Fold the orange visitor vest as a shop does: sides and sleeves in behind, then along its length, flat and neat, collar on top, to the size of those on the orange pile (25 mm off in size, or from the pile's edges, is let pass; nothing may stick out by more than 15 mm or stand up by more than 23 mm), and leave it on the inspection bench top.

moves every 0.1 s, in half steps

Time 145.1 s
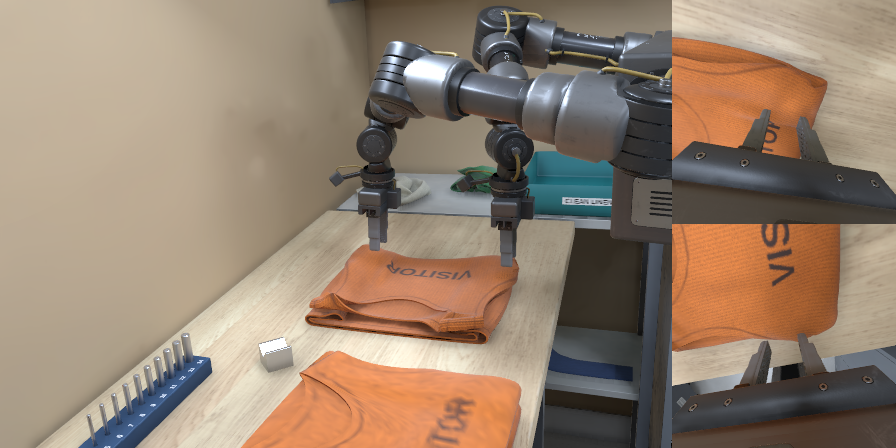C518 R568627548500600500537500593038e576529601 L509627582495600502537500593038e522537523

R500500509 L494498506
R500500521500500500495 L486498513500500500495
R500500534 L478498520
R500500543500500500492 L474500522500500500495
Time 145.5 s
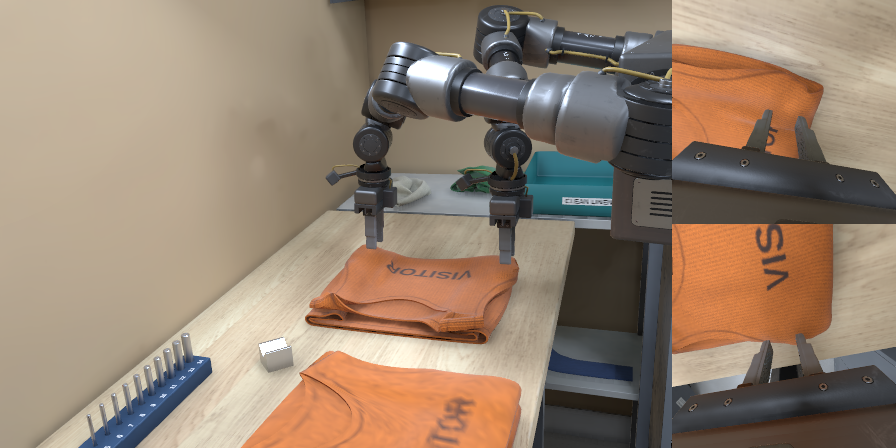C518 R568627551500600500537500593033e577529604 L506627584496600502537500593033e524537526

R498500546 L470500522
R497498544500500500497 L472500523
R498498538 L473500520
R500498530 L480498516
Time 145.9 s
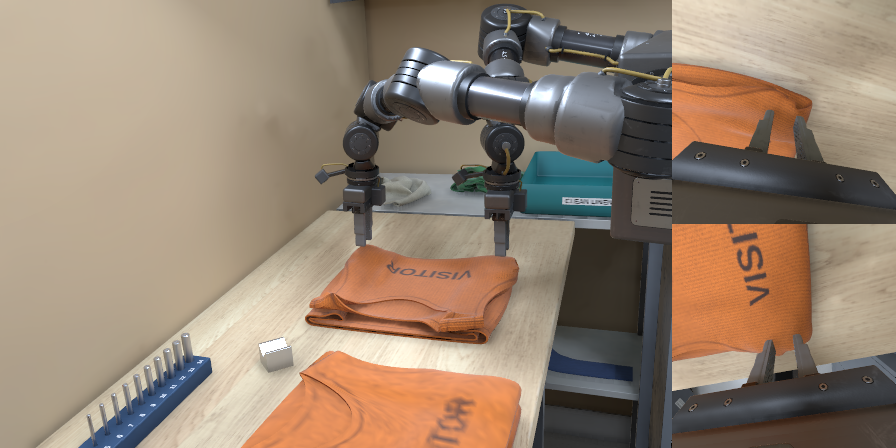C518 R567627560500600500537500593026e581529612 L501627588496600502537500593029e529541532

R500500516 L488498509
R499500506 L496500503499500502497
R500500500
L501500498
